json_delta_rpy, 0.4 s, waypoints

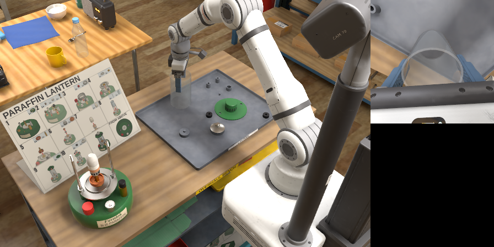R 659 -41 111, -1 0 -100, -66 75 1, 86. Base. Camera -321 721 1074, 56 -45 -69, -63 -78 0

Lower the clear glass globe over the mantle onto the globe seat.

{"arm": {"position": {"x": -11.2, "y": 25.0, "z": 48.8}, "rotation": {"roll": 0.0, "pitch": 0.1, "yaw": 0.0}, "grip": 0.73}, "base": {"forward": 0.1, "left": 0.0, "turn_left": 0.0}}
